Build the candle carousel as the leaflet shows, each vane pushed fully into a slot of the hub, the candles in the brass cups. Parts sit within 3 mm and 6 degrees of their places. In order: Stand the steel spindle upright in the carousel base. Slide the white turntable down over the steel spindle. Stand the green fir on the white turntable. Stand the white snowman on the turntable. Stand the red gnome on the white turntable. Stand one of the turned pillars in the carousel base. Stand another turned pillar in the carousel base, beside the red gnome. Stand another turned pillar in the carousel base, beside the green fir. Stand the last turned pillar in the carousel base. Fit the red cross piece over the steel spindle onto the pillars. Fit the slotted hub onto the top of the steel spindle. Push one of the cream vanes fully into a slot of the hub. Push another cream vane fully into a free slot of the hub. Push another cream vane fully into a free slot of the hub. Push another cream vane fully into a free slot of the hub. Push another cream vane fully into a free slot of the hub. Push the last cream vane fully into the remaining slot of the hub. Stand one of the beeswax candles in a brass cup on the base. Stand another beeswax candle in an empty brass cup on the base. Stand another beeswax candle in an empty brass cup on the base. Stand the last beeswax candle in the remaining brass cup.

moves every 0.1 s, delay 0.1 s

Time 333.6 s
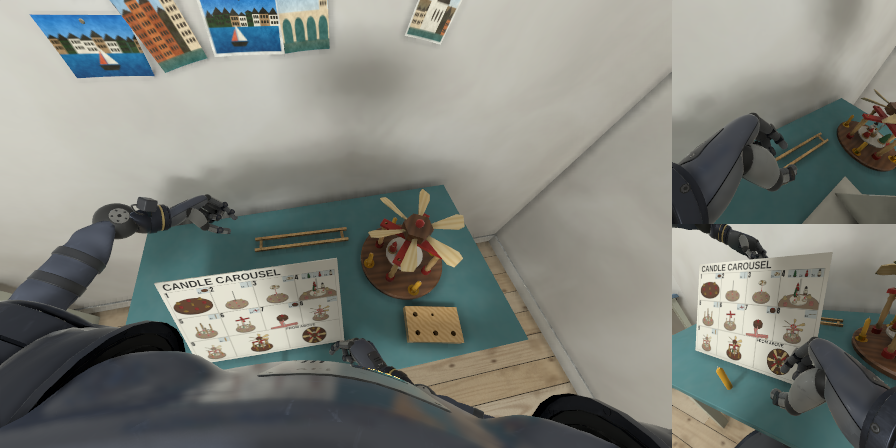C558 R497680259430571492477488597016t515525624i515569625m506543574r490540566l479539559e601615208 L429639337569571487484499401015t515474624i515432625m506457574r490460566l479461560e376596242

R458511489492505514500
R462510490492505512500
R469508493494504510500
R479505496496503507500
R488503498497502504500
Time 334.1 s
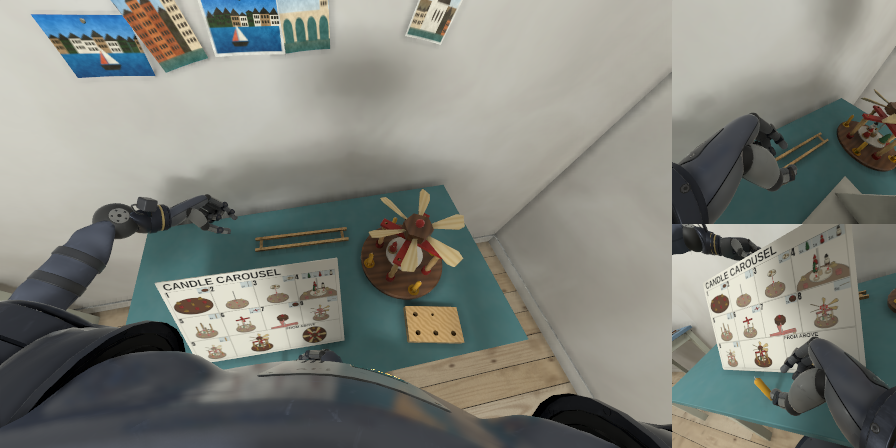C558 R475684254414550490488498599016t515525624i515569625m506543574r490540566l479539559e570621190 L429639337569571488484499401015t515474624i515432625m506457574r490460566l479461560e377596242

R495502499
hold
hold
hold
R496502500
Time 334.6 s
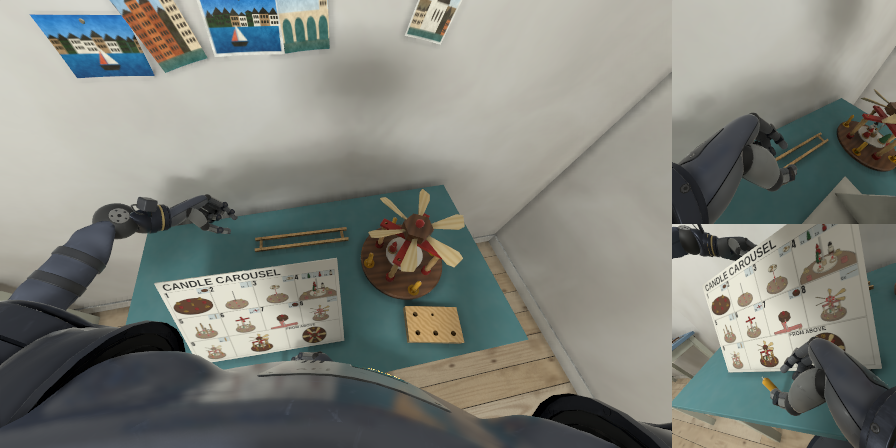C558 R472685253412547491489500599016t515525624i515569625m506543574r490540566l479539559e565621188 L429639337569571487484499401015t515474624i515432625m506457574r490460566l479461560e376596242

R491504499
R486507498
R484509498
R486508499e483502503
R489505499e489501503
